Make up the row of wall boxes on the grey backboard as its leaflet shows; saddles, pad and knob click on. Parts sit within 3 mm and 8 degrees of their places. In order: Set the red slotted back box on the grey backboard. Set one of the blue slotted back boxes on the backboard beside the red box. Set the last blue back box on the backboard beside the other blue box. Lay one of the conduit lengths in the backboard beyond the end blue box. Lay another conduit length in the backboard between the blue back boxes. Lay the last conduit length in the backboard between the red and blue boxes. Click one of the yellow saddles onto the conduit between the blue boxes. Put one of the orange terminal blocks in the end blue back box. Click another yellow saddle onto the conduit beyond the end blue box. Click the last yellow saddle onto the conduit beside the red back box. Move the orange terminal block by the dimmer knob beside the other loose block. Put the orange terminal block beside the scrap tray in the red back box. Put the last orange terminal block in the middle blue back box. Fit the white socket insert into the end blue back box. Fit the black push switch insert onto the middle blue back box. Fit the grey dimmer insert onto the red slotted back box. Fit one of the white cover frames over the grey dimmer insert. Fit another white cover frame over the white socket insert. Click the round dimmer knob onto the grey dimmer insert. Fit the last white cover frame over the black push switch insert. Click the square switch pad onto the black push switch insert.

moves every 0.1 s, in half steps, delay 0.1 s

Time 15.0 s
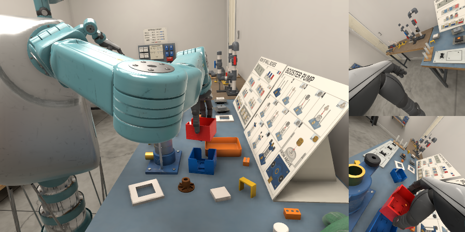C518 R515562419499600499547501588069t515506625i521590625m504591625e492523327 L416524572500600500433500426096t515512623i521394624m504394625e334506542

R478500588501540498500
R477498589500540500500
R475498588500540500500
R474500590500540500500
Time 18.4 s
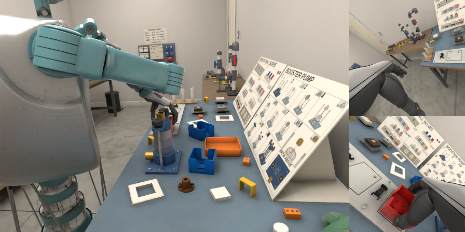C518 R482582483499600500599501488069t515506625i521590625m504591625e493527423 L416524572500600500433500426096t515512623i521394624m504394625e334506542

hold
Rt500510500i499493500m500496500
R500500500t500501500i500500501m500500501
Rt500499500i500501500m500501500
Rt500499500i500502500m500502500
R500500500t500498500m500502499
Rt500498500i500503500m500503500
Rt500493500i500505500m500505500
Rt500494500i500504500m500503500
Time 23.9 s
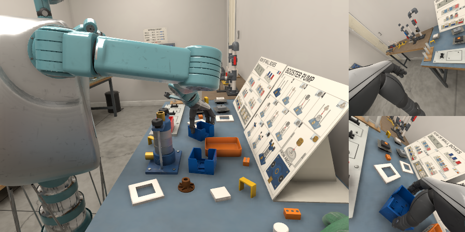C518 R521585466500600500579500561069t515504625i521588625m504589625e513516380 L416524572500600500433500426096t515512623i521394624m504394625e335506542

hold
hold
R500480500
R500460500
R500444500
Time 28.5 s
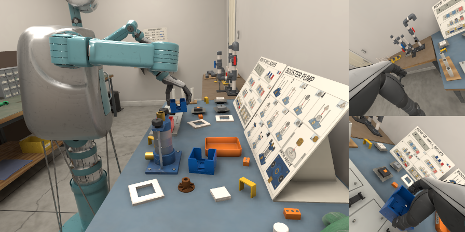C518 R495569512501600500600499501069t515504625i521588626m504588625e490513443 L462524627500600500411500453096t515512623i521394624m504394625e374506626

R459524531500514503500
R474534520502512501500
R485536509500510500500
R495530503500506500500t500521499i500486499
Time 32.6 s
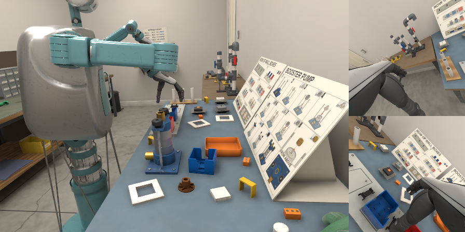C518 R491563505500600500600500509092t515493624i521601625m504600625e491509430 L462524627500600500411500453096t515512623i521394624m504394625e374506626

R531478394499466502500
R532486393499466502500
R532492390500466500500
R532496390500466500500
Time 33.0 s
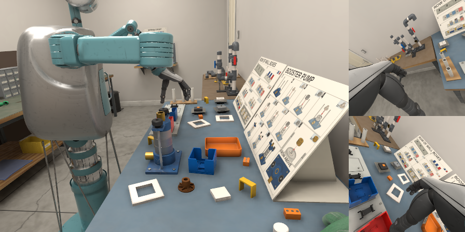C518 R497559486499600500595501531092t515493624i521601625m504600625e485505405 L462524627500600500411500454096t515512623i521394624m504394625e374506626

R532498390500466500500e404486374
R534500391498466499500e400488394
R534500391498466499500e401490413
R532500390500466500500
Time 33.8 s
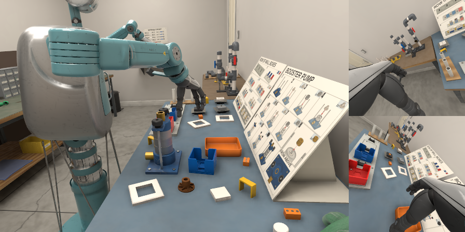C518 R511559437500600500566500575092t515493624i521601625m504600625e446502365 L462524627500600500411500453096t515512623i521394624m504394625e374506626

R530516393499464502500
R530520399500466500500
R528524407498466499500
R523532424498470499500
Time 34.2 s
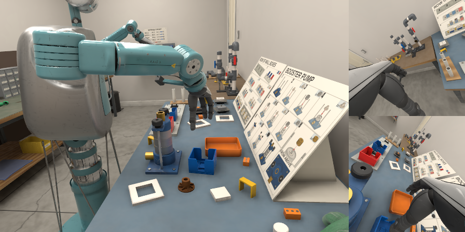C518 R517562417500600500549500587092t515493624i521601625m504600625e444503365 L462524627500600500411500453096t515512623i521394624m504394625e374506626

R517544444498476499500
R509548466498480499500
R505542484497484500500
R502532494
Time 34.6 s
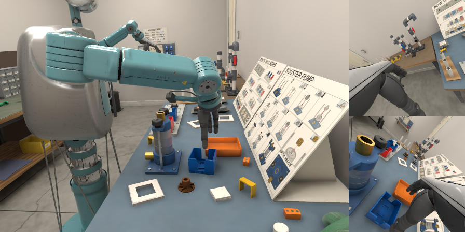C518 R521571404501600500530500595092t515493624i521601625m504600625e450505367 L462524627500600500411500453096t515512623i521394624m504394625e374506626

R500522500500496500500
R500512500
R500504500
hold
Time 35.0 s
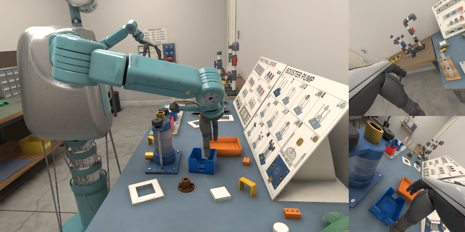C518 R521575404500600500528500596092t515493624i521601625m504600625e451506368 L462524627500600500411500453096t515512623i521394624m504394625e374506626

R500500500
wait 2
R500514500
R500528500
R501534498e511502506
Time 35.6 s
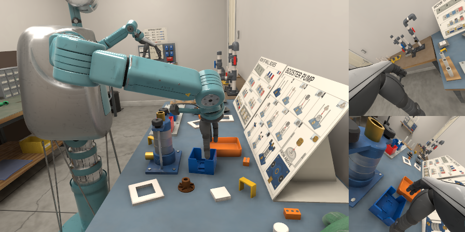C518 R521578404500600500528500596092t515493624i521601625m504600625e451507368 L462524627500600500411500453096t515512623i521394624m504394625e374506626

R500534500
R500528500500502500500
R498522499t500503500i500496500m500497500
R500514500t500505500i500494500m500495500
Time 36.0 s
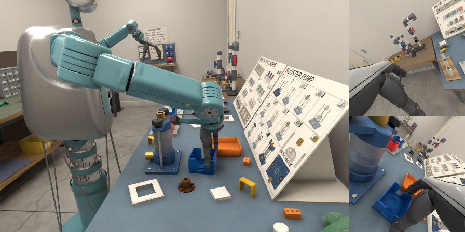C518 R521584404500600500529500596091t515494624i521600625m504600625e453507369 L462524627500600500411500453096t515512623i521394624m504394625e374506626

R500510500t500505500
Rt500505500i500495500m500495500
Rt500505500i500494500m500495500
Rt500505500i500494500m500495500
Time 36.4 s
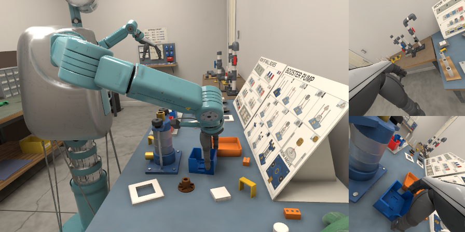C518 R521585404500600500528500596077t515500624i521592625m504593625e453508369 L462524627500600500411500453096t515512623i521394624m504394625e374506626

Rt500505500i500494500m500495500
Rt500499500i500499500m500495500
Rt500499500m500495500
Rt500505500i500496500m500499500
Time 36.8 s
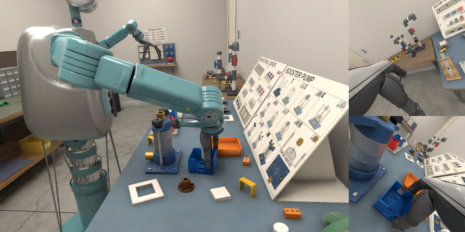C518 R521585404500600500528500596073t515501624i521589625m504589625e453508369 L462524627500600500411500453096t515512623i521394624m504394625e374506626

Rt500515500i500491500m500498499
Rt501522500i500487500m500496500
R502490501t501522499i500486500m500494499
R500470503t501522499i499485499m500492499
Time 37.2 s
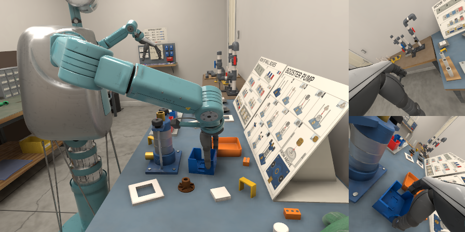C518 R521584404500600500529500596070t515504624i521588625m504589625e453508369 L462524627500600500411500453096t515512623i521394624m504394625e374506626

R498452512500498500500
R496442525
R492442545500498500500i500485500
R489450568500498500500
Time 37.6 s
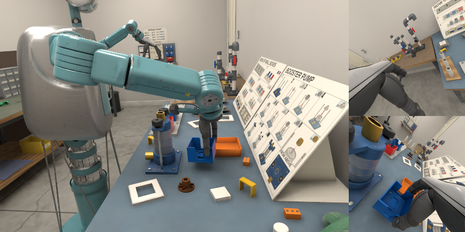C518 R520573409500600500527500596069t515504624i521588625m504588625e451505368 L462524627500600500411500453096t515512623i521394624m504394625e374506626

R485458586500496500500
R485464596
R484468603e527488514
R483472604502496501500
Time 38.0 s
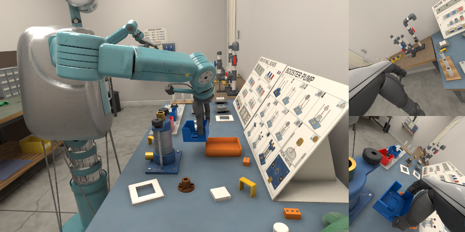C518 R517566426501600499526500597069t515504624i521588625m504589625e452504368 L462524627500600500411500453096t515512623i521394624m504394625e374506626

R483476604
R482484606500496500500
R483490607
R483496607502498501500
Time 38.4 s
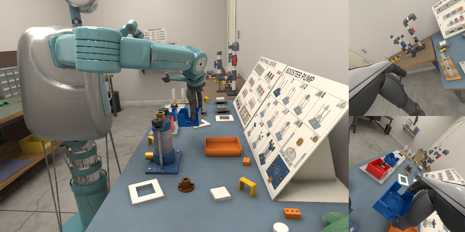C518 R514562448501600499523501597069t515504624i521588625m504589625e460502373 L462524627500600500411500453096t515512623i521394624m504394625e375506626

R483500607502498501500e555492549
R482500606500496500500e558488559
R483498607500496500500e557490564
R483500607e555494569
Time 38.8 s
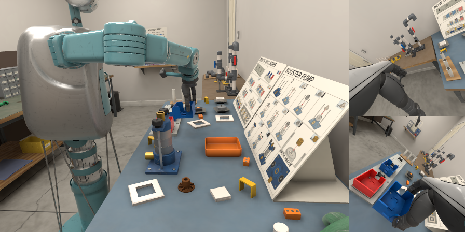C518 R510562470500600499521501598069t515504624i521588625m504589625e472500384 L462524627500600500411500453096t515512623i521394624m504394625e374506626

R483500607502498501500e551494574
R483498607503496500500e547494579
R482500606501496498500e544496586
R482500606e538498590
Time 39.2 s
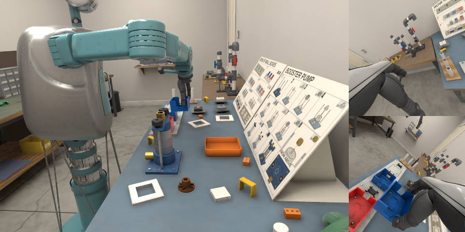C518 R506562493500600499519501598069t515504624i521588625m504589625e483499400 L462524627500600500412500453096t515512623i521394624m504394625e374506626

R483500607500498500500e531498592
R483504607500496500500e526502598
R483506607e519506597
R482510606503496500500e512510600
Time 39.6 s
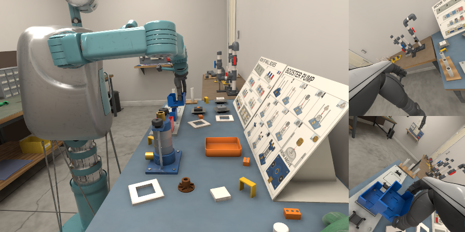C518 R502563518500600499516501599069t515504624i521588625m504589625e491499425 L462524627500600500412500453096t515512623i521394624m504394625e374506626

R483512604e505512599
R483516604501498498500e497516603
R485520598500498500500e491520598
R487522590500496500500e485522588
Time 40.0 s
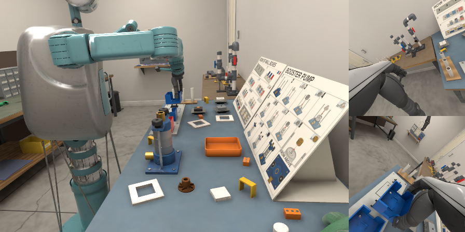C518 R499566540500600499514501599069t515504624i521588625m504589625e490502447 L462524627500600500411500453096t515512623i521394624m504394625e374506626

R489530571
R492540548501498498500
R496544527
R498538512
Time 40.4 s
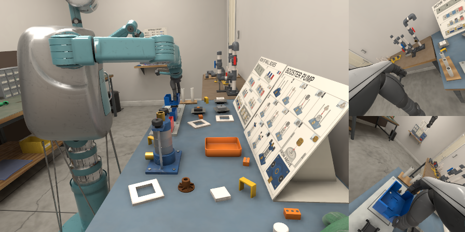C518 R497574552500600499513501599069t515504624i521588625m504589625e487508458 L462524627500600500411500453096t515512623i521394624m504394625e374506626

R500528503
R500518500
R500510500
hold
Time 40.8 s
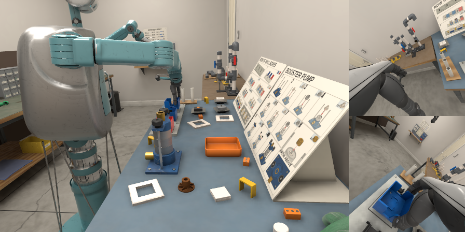C518 R497578552500600499513501599069t515504624i521588625m504589625e487511459 L462524627500600500411500453096t515512623i521394624m504394625e374506626

R500502500
hold
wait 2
R501502498
R501506498500500503500
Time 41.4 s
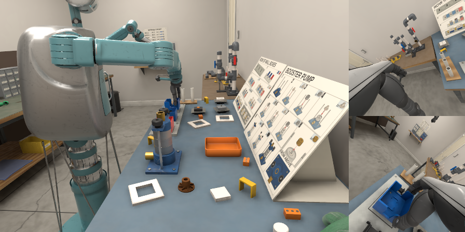C518 R497578552500600499513501599069t515504624i521588625m504589625e487512459 L462524627500600500411500453096t515512623i521394624m504394625e374506626

R501508498502500504500
R501510498
R501510498500500503500
R500510500500500503500t502522499i499485499m501493500
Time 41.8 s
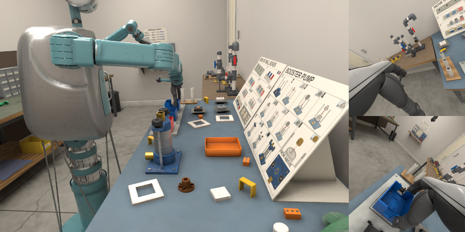C518 R497580552498600500513500599069t515504624i521588625m504589625e486513459 L462524627500600500411500453096t515512623i521394624m504394625e374506626

R500510500500500503500
R500510500500500503500
hold
R500502500
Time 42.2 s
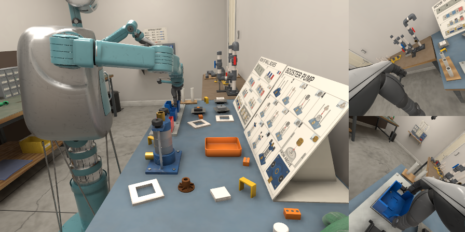C518 R497582552496600500513500599069t516503624i521588625m504588625e486515459 L462524627500600500411500453096t515512623i521394624m504394625e374506626

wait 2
R500500500t501511500i500493500m500497500
Rt500499500i500499500m500499500
Ri500501500m500501500
R500498500t500499500i500502500m500502500
Rt500499500i500502500m500503500
Rt500498500i500503500m500503500
Rt500494500i500507500m500506500
Rt500496500i500506500
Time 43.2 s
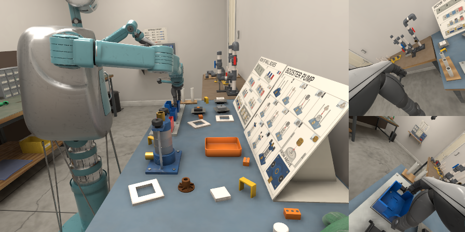C518 R497582552496600500513500599077t516500624i521592625m504592625e486515459 L462524627500600500411500453096t515512623i521394624m504394625e374506626

Rt500498500
Lm500501500
Li498500500m500515500
Li496500500m500547485
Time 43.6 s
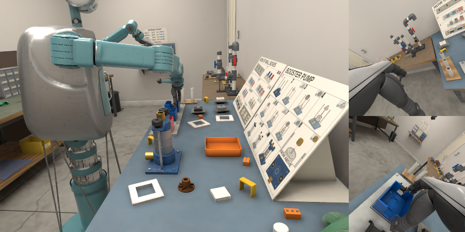C518 R497582552496600500513500599085t515496624i521597625m504596625e486515459 L462524627500600500411500453096t515512623i521394624m504394625e374506626

Li495500500m501555465
Lm502543453
Li498500500m502519463
hold
